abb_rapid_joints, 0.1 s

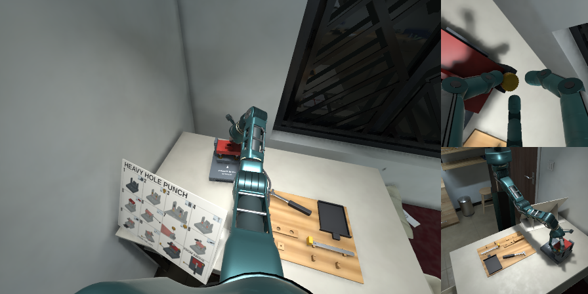R joints -24 56 53 29 -89 73, 678 298 155, 53 5 -85, 50 -82 27, 35, tips 0 -26 152, 22 13 152, -22 13 152. Torso joints 645. Base. Head 34 46. Camera 97 45 742, 58 39 -71, 56 -83 0
MoveAbsJ [-24.1,55.9,53.0,28.9,-88.8,73.4], vmax, fine, tool0;
g_MoveTo 34.8;
Set_thumb [0.0,-26.4,152.2];
Set_index [21.7,12.5,152.2];
Set_middle [-22.1,12.8,152.5];
Set_torso [645.3];
Set_base [0.0,0.0,0.0];
Set_head [34.1,45.5];

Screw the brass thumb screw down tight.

MoveAbsJ [-24.0,58.1,48.2,28.9,-86.5,72.2], vmax, fine, tool0;
g_MoveTo 33.9;
Set_thumb [0.0,-25.7,152.7];
Set_index [21.2,12.3,152.1];
Set_middle [-22.4,12.4,152.5];
